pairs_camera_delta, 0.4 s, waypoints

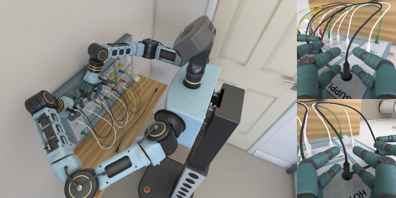R -287 -13 870, -30 87 40, -39 28 -88, 21, tips 19 -19 131, 19 18 131, -19 19 131, -19 -19 131. L -327 45 816, 16 14 98, -40 91 -7, 19, tips 19 18 131, 19 -18 131, -19 -18 131, -19 18 131. Base. Camera 1016, 5 -68 -74

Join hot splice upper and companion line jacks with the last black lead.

R: position x=+17 y=-22 z=-5 rotation rx=+0.0 ry=+1.4 rz=+0.7 grip=-1 thumb thumb_x=+0 thumb_y=+0 thumb_z=+0 index index_x=+0 index_y=+0 index_z=-1 middle middle_x=+0 middle_y=+0 middle_z=+0 ring ring_x=+0 ring_y=+0 ring_z=+0 | L: position x=+5 y=-3 z=-25 rotation rx=-0.9 ry=-1.0 rz=-1.2 grip=+1 thumb thumb_x=+0 thumb_y=+1 thumb_z=+0 index index_x=+0 index_y=-1 index_z=-1 middle middle_x=+0 middle_y=+0 middle_z=+0 ring ring_x=+0 ring_y=+0 ring_z=+0
